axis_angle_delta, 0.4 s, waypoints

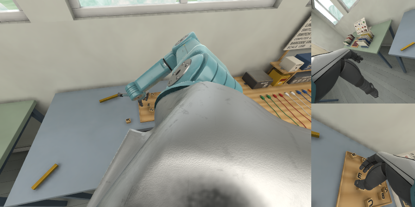R 294 -521 86, 0 1 -100, 1 -100 -1, 36, tips 15 22 124, 24 72 125, 6 73 125. L 407 309 380, 0 0 -100, -100 0 0, 96, tips 15 12 123, 21 -106 124, 4 -106 125. Base. Head -70 51. Camera 48 -72 686, 22 -60 -77, -94 -34 0

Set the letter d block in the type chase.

right position: -0.7 -9.8 -1.0; rotation: 0.00 0.01 -1.00 39.6; gripper: 3.6; thumb: 0.0 0.0 0.0; index: 0.0 0.0 0.0; middle: 0.1 0.0 0.0
left position: 0.0 0.0 0.1
base: 0.0 0.0 0.0
